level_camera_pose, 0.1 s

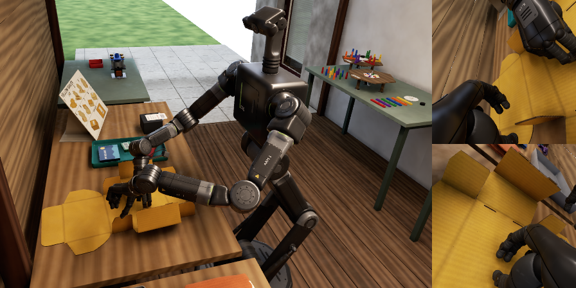R -238 911 1135, 0 100 0, 19 0 -98, 19, tips 15 30 124, 24 63 125, 6 65 125, -10 41 65, -21 39 58. L -304 818 967, -34 92 -18, 66 9 -75, 40, tips 15 -19 125, 24 -74 125, 6 -74 125, -10 -40 66, -21 -39 59. Base. Camera 1728, 2 48 87, 100 -5 0
R440728534500600500519500402019t500500500i500500500m500500500r500500500l500500500 L424704492466592482566509425040t500500500i500500500m500500500r500500500l500500500 B500500500

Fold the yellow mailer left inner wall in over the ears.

R441731534500600500519500402023t500498500i500502501 L423707492466592482565509425040r500499499
